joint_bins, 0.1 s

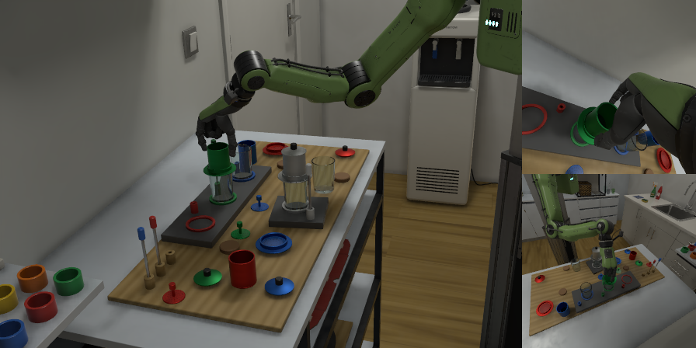R joints 21 32 92 -92 54, 535 -443 165, -1 0 -100, 49 -87 0, 44, tips 15 6 125, 15 87 125, 6 44 73, -10 40 65. Torso joints 845. Base. Camera 1030 789 709, -40 -81 -42, -88 47 -6

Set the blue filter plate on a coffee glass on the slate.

129 128 134 123 125 127 128 125 128 128 132 128 128 128 128 128 128 128 128 128 128 128
